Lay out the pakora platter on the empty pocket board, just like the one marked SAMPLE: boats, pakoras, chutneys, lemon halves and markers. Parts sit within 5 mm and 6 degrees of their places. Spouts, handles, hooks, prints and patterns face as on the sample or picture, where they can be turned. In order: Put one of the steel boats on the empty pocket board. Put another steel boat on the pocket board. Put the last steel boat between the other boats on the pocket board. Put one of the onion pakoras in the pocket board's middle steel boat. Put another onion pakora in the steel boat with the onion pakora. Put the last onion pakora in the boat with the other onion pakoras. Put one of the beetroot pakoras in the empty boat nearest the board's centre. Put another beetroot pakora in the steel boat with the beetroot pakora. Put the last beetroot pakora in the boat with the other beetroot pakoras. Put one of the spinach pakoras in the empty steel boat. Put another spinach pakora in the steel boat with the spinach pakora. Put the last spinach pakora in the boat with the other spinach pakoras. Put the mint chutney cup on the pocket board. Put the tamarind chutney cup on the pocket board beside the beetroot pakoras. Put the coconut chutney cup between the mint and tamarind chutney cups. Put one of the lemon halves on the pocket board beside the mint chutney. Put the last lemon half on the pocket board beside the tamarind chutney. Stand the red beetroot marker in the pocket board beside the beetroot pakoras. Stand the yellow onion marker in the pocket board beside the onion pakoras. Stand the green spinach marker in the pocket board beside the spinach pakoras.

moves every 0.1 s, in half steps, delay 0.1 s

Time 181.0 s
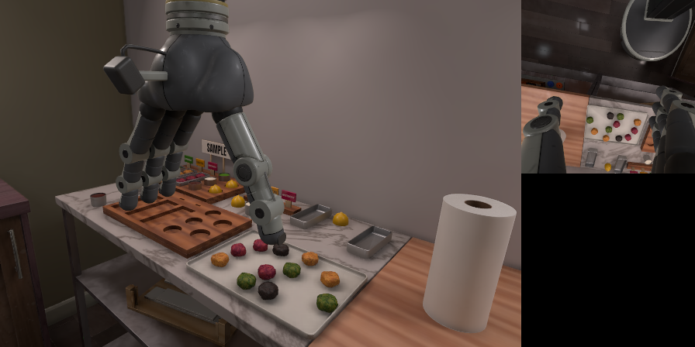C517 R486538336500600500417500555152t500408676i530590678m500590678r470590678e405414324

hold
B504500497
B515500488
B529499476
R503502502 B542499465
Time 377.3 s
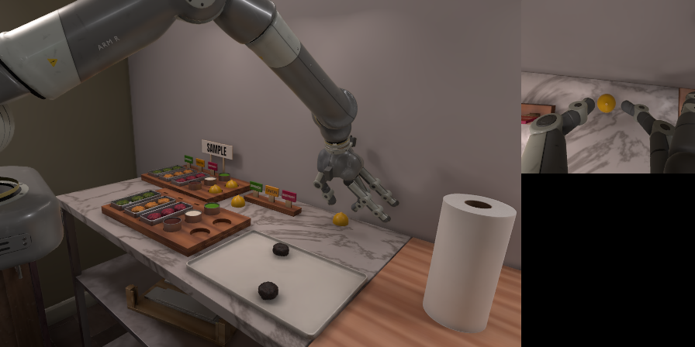C517 R562584462525591532579500438045t500465676i530625657m500533678r470625657e474470392

hold
R497520503
R495538502500502500500
R496546500
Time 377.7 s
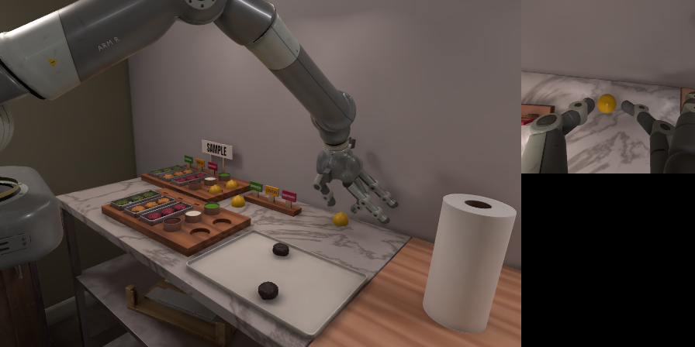C517 R561587462525591532578500438045t500465676i530625657m500533678r470625657e474471393

R498538499
R500524500
Rt500504500m500495500
R498502499t500512500m500488500
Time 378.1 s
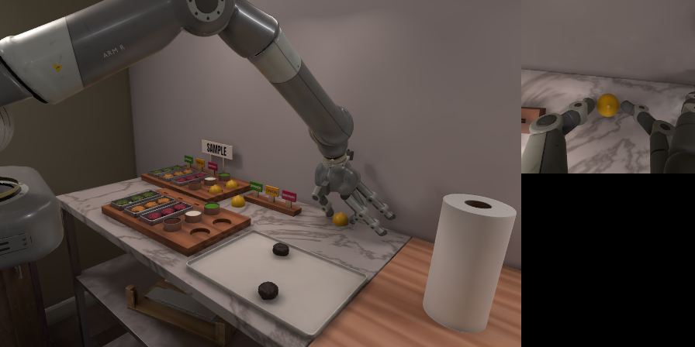C517 R561594462525591532578500437045t500465676i530625657m500533678r470625657e476475394

R498502499t500503499i500499501m500496499r500499500
Rt500502500i500499500m500497500r500500499
Rt500502499m500495498r500499500
Rt500506499i500498502m500490498r500496504
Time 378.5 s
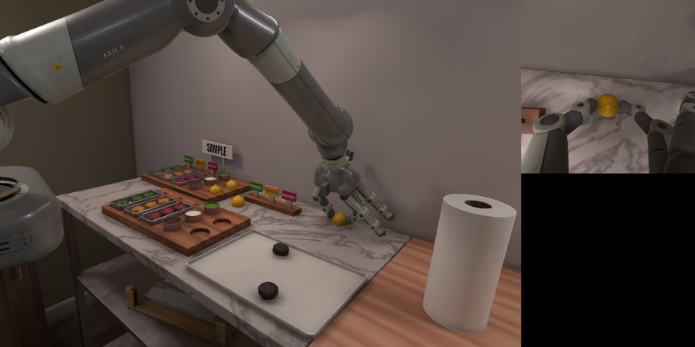C517 R561594462525591532578500437036t500469676i530623659m500528678r470623657e476475394

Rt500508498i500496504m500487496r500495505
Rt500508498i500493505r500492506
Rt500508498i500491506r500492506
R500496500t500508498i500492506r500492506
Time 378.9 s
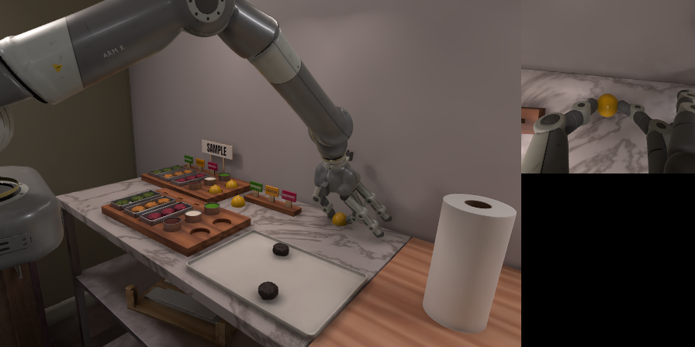C517 R561594462525591532578500437032t500471676i530613666m500526678r470616664e476475394

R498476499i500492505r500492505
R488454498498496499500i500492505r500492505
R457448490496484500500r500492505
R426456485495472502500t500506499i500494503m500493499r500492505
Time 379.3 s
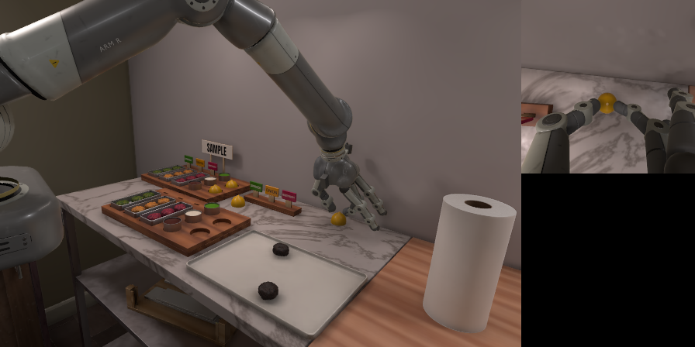C517 R557586461524592532581499442016t500477674i530605672m500516675r470606670e472468392

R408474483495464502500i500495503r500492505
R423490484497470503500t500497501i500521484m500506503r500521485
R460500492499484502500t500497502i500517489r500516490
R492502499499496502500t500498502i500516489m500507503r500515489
